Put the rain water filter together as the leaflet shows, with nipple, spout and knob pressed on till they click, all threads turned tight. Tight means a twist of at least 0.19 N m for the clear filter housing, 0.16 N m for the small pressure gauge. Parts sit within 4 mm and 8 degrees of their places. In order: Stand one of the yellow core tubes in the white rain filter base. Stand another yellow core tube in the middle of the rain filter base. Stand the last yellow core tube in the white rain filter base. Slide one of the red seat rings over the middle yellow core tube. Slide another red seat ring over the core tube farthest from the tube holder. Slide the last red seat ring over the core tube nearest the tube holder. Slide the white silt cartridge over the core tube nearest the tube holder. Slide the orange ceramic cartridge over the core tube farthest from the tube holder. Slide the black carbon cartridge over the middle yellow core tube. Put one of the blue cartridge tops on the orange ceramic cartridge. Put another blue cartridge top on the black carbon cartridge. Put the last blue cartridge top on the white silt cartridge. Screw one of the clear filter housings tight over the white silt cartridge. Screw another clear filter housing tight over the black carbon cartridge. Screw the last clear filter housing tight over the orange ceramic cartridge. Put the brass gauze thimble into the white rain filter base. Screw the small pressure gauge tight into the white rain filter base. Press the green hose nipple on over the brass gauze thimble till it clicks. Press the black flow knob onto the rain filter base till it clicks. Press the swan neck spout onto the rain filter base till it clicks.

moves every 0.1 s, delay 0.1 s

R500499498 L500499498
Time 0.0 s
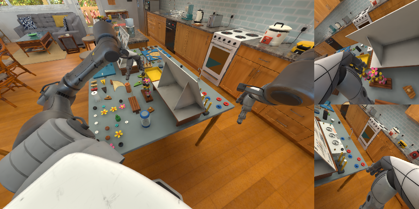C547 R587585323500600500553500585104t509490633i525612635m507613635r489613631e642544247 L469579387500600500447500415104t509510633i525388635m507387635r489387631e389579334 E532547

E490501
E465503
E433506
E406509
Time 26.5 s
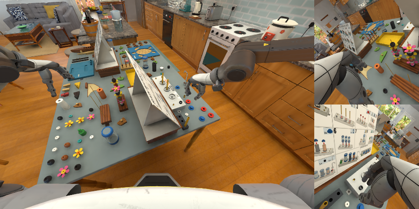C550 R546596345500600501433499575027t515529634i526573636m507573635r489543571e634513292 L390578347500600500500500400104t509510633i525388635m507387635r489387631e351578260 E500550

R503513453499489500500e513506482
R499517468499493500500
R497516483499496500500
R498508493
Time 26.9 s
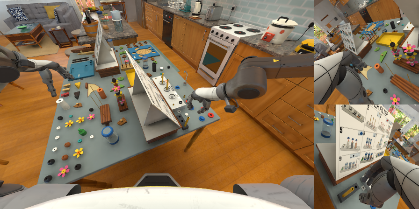C550 R546603329500600501424499565027t515529634i526573636m507573635r489543571e639516285 L390578347500600500500500400104t509510633i525388635m507387635r489387631e351578260 E500550

hold
hold
hold
hold
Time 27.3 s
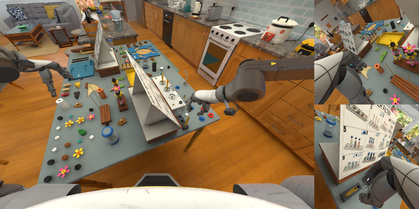C550 R546604328500600500423500564027t515529634i526573636m507573635r489543571e639516285 L390578347500600500500500400104t509510633i525388635m507387635r489387631e351578260 E500550

R495511500
R490523501
R491529501
R494530501
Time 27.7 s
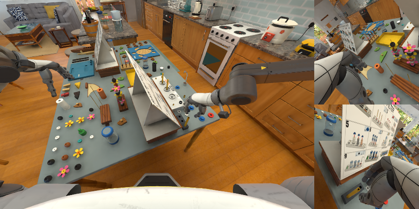C550 R543610329500600500423500564027t515529634i526573636m507573635r489543571e637519290 L390578347500600500500500400104t509510633i525388635m507387635r489387631e351578260 E500550

R497530499
R500528498
R501522499
R501515499
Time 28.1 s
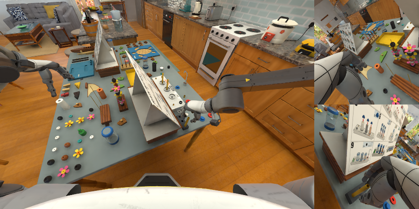C550 R542623329500600500423500564027t515529634i526573636m507573635r489543571e635527297 L390578347500600500500500400104t509510633i525388635m507387635r489387631e351578260 E500550

R501507499
hold
hold
R500500499t500502500i500498500m500498500
Rt501505500i500494500m500495500
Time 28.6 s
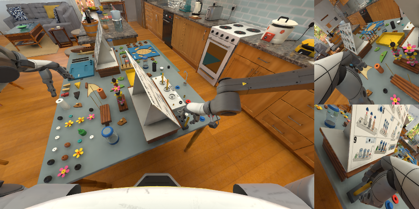C550 R542626329500600500423500564027t515529634i526573636m507572635r489543571e635530298 L390578347500600500500500400104t509510633i525388635m507387635r489387631e351578260 E500550

Rm500495500
Rt501504500i500494500m500495500
Rt501504500i500494500m500495500
Rt501504500i500494500m500495500
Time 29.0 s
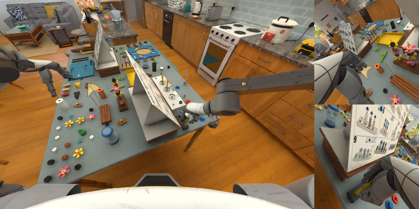C550 R542626329500600500423500564015t516534634i526566636m507566636r489543571e635531298 L390578347500600500500500400104t509510633i525388635m507387635r489387631e351578260 E500550

Rt501504500i500494500m500495500
Rt501504500i500494500m500494500
Rt501504500i500494499m500494499
R500498499t500499500i500498499m500494499
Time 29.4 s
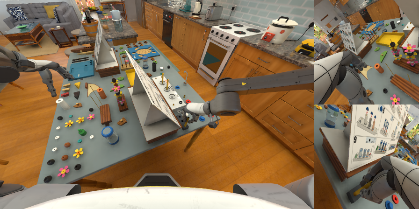C550 R542626329500600500423500564005t516538635i526559636m507560636r489543571e635531298 L390578347500600500500500400104t509510633i525388635m507387635r489387631e351578260 E500550

R500492498t501505499i499497499m500499499e497490501
R500484500t501511496i499496498m499498498r500500497e498486498
R498476511501503501500t501509497i499497499m499499498e499486497
R495472523503507503500t501507498r500500497e498488499
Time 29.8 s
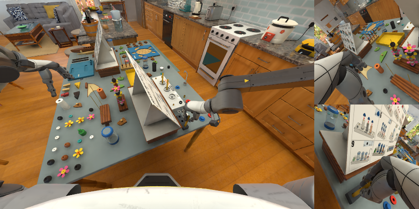C550 R542621329500600500424500564003t517539634i526557635m507559635r489543569e635527297 L390578347500600500500500400104t509510633i525388635m507387635r489387631e351578260 E500550

R492473534505510505500t500505499m500497499r500500497
R491477541507513506500t500505499r500500497
R490480544508515507500i499496499r500500497
R490484545509516507500t500507498m500496498r500501497
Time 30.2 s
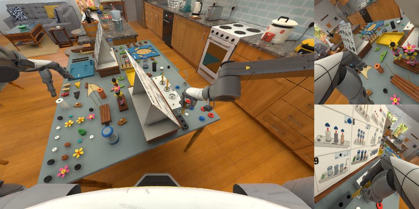C550 R538610345493599508436489576003t517539634i526558636m506559635r489543565e633524298 L390578347500600500500500400104t509510633i525388635m507387635r489387631e351578260 E500550

R489489545510516506500t500508497i499495498
R488494546510516506500t500508497r500501498
R488501548510515505500t500508497m500495498r500501498e482524525
R488508546509514504500t500508498e479526526
